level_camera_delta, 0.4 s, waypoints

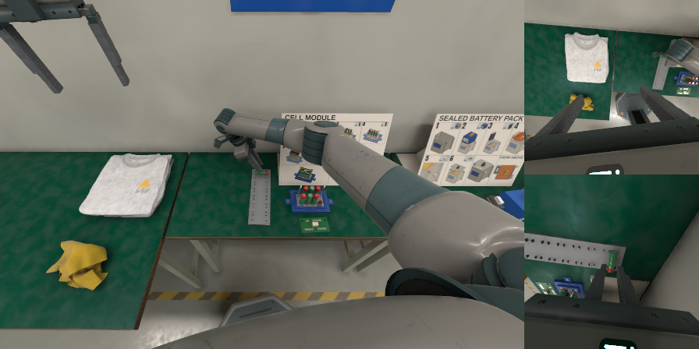R -10 677 562, 42 91 -2, 4 0 100, 25. L -378 233 434, 0 100 0, 98 0 22, 128. Base. Camera 1533, 0 79 61, 100 0 0

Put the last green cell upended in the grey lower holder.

R500531500500499499500 B500500500
